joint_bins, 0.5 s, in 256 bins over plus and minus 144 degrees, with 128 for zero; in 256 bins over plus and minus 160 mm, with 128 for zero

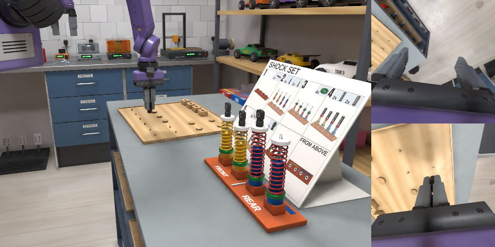R joints 135 12 -2 116 -16 -22 -36, 429 -295 919, 1 0 -100, -79 61 -1, 8. L joints 155 13 23 102 -4 -72 49, 490 166 1153, 0 0 -100, 0 100 0, 94. Torso joints 838. Base. Camera -474 -966 1220, 82 48 -31, 50 -86 0

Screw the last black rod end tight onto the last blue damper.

143 137 117 132 125 119 120 0 128 128 128 128 128 128 128 255 128 128 128 128
